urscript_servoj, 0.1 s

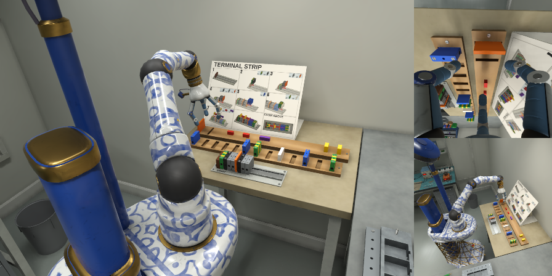R joints -64 55 -39 59 18 78 43, 495 378 90, 8 -22 -97, 98 -14 12, 90, tips 0 -53 146, 46 26 147, -46 26 147. Torso joints 481. Base. Camera -259 -495 675, 56 65 -51, 72 -68 -9
servoj([-1.1222, 0.9669, -0.6758, 1.0324, 0.3208, 1.3557, 0.7437])
rq_move(93)
set_thumb([0.000, -0.053, 0.146])
set_index([0.046, 0.026, 0.147])
set_middle([-0.046, 0.026, 0.147])
set_torso([0.481])
set_base([0.000, 0.000, 0.0000])

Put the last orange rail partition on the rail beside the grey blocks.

servoj([-1.0920, 1.0535, -0.6627, 0.8712, 0.3353, 1.4302, 0.8126])
rq_move(92)
set_thumb([0.000, -0.054, 0.147])
set_middle([-0.047, 0.026, 0.147])
set_base([0.000, 0.000, -0.0001])
